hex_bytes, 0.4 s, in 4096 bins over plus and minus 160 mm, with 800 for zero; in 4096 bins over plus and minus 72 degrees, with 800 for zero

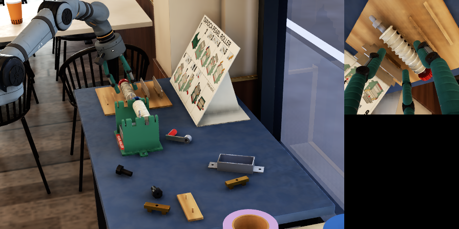R -197 825 1991, 30 95 8, -92 31 -25, 69. Base. Camera 880, -2 43 90, 100 4 0

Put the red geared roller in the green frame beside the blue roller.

8058058B7800800800756800800800
